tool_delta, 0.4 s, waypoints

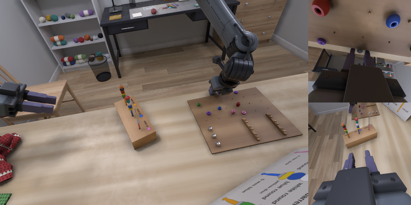R -360 321 348, 83 52 19, 22 0 -98, 30. L 224 492 541, -7 87 49, -99 0 -15, 27. Base. Camera 512, -7 70 71, 99 10 0

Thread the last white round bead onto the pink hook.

R500500500 L500500500499501500473 B500500500
